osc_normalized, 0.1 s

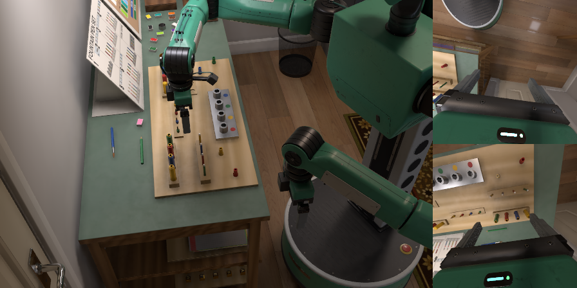R 590 -272 219, 0 -1 -100, 41 91 -1, 110. L 531 179 244, 0 0 -100, 42 91 0, 110. Base. Camera 1037 690 1230, -34 -59 -73, -85 53 -4

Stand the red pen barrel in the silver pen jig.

[0.035, -0.017, -0.065, 0.000, 0.000, 0.000, -0.27, 0.000, 0.000, 0.000, 0.000, 0.000, 0.000, -1.00, 0.000, 0.000, 0.000]
